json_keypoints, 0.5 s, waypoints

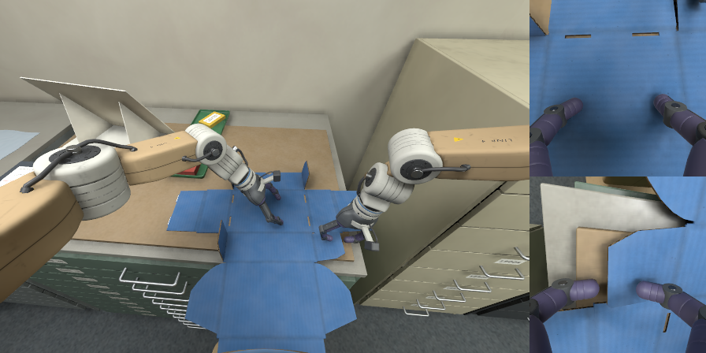R 368 -198 19, 0 17 -98, 0 98 17, 33, tips 0 -25 130, 0 24 131. L 468 -42 30, 1 -58 -82, -100 -2 -1, 72, tips 0 45 146, 0 -43 147. Base. Head 0 46. Camera 96 -1 552, 70 0 -72, 0 -100 0
{"right": {"points": [368.6, -218.6, 137.6, 368.1, -223.8, 14.8, 368.2, -171.8, 24.0], "thumb": [0.0, -25.0, 130.1], "index": [0.0, 24.4, 131.0]}, "left": {"points": [465.8, 27.7, 128.1, 421.8, -42.4, 29.9, 513.4, -40.9, 30.5], "thumb": [0.0, 44.8, 146.2], "index": [0.0, -43.5, 146.7]}, "base": [0.0, 0.0, 0.000], "head": [-0.001, 0.800]}

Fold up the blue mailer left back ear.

{"right": {"points": [368.7, -211.8, 132.2, 368.6, -208.2, 9.4, 368.7, -157.1, 22.2], "thumb": [0.0, -25.3, 130.3], "index": [0.0, 24.9, 130.9]}, "left": {"points": [465.4, 27.2, 121.6, 419.9, -41.9, 23.2, 512.3, -40.7, 23.0], "thumb": [0.0, 43.2, 146.3], "index": [0.0, -46.4, 147.7]}, "base": [0.1, 0.0, 0.000], "head": [-0.004, 0.798]}
